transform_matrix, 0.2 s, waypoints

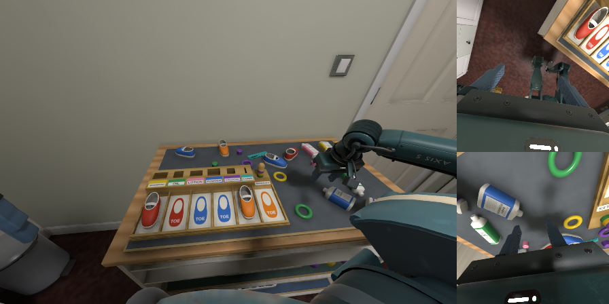R 307 -488 94, 24 -17 -96, 45 89 -5, 50. L 329 237 252, 0 0 -100, 0 -100 0, 110. Base. Camera 108 -37 472, 73 -34 -58, -43 -90 0
right matrix: -0.863 0.446 0.237 0.307 0.415 0.894 -0.170 -0.488 -0.288 -0.049 -0.956 0.094; gripper: 0.050
left matrix: 1.000 0.000 0.000 0.329 0.000 -1.000 -0.001 0.237 0.000 0.001 -1.000 0.252; gripper: 0.110
base: 0.000 0.000 0.000

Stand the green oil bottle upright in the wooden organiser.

right matrix: -0.785 0.469 0.404 0.290 0.399 0.883 -0.248 -0.552 -0.473 -0.033 -0.880 0.092
left matrix: 1.000 0.000 0.000 0.329 0.000 -1.000 0.000 0.237 0.000 0.000 -1.000 0.252
